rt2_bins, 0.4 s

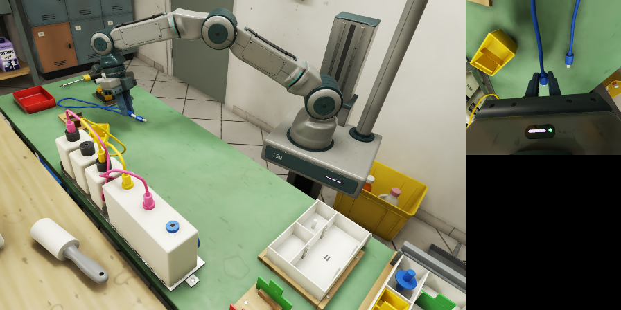R 366 -552 923, 4 29 -96, -99 -9 -7, 17. Camera 1013 182 1502, -70 -35 -62, -51 86 9

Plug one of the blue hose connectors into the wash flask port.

0 136 140 169 83 107 156 254
